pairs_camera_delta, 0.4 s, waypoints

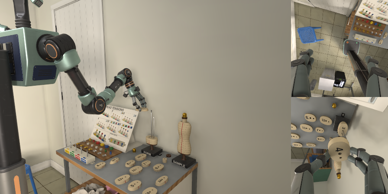R -25 67 1240, 46 89 7, 38 -27 89, 45, tips 0 -32 145, 12 33 146, -12 28 146. L -738 -169 1356, 2 99 16, 87 7 -50, 126, tips 0 75 145, 12 -74 147, -12 -74 147. Base. Camera 591, -2 -99 -16

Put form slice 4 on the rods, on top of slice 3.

R: position x=+53 y=-17 z=+20 rotation rx=-0.1 ry=+16.7 rz=+3.4 grip=-15 thumb thumb_x=+0 thumb_y=+11 thumb_z=-2 index index_x=+0 index_y=-10 index_z=-2 middle middle_x=+0 middle_y=-6 middle_z=-1 | L: position x=+0 y=+0 z=+0 | base forward=+0 left=+0 turn_left=+0.0
